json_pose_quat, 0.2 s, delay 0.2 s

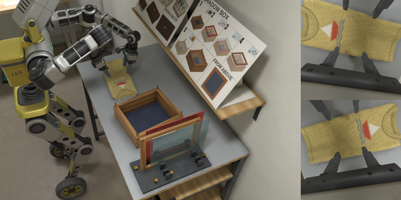R 370 41 869, 37 -1 -93, -3 -100 0, 61. L 483 38 870, -26 1 -97, 2 100 0, 63. Base. Camera 161 -1236 1945, 24 65 -72, 94 -35 0
{"right": {"position": [0.370, 0.041, 0.869], "rotation": [0.004, 0.981, -0.014, 0.191], "gripper": 0.061}, "left": {"position": [0.483, 0.038, 0.870], "rotation": [0.129, -0.011, -0.992, -0.003], "gripper": 0.063}, "base": [0.000, 0.000, 0.000]}

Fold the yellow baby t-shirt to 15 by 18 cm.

{"right": {"position": [0.373, 0.042, 0.847]}, "left": {"position": [0.479, 0.038, 0.847], "gripper": 0.060}}
